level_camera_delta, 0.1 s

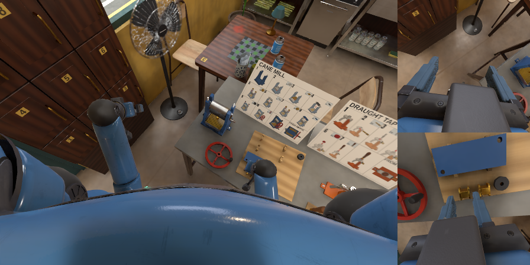R 259 825 185, 11 97 20, 88 0 -48, 35. L -284 583 374, -11 82 56, 98 0 19, 94. Base. Camera 1708, 0 90 43, 100 0 0

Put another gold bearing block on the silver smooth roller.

R500507500500501500500 L500500500 B500500500
